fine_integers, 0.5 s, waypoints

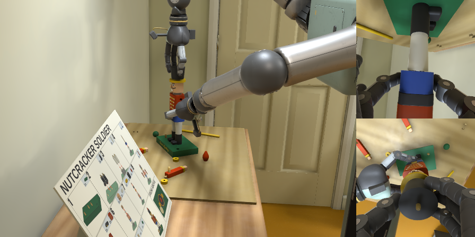R 550 -200 295, 0 0 -100, 20 -98 0, 40, tips 0 -27 144, 23 21 145, 0 31 147, -23 22 146. L 546 -196 129, 28 -82 -50, 95 32 1, 33, tips 0 27 144, 23 -79 145, 0 -24 146, -23 -79 145. Base. Camera 668 1179 590, -8 -94 -32, -100 8 2
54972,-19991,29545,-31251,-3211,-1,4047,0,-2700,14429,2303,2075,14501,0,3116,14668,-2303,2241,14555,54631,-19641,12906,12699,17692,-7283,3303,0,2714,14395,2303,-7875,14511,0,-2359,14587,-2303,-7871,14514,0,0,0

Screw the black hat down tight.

54889,-20002,29546,-28774,12611,26,2597,0,-1813,14235,2303,2048,14579,0,1831,14487,-2303,2067,14558,54629,-19599,12804,12697,17700,-7261,1852,0,-110,13233,2303,-7935,14472,0,1849,12460,-2303,-7931,14475,7,6,3
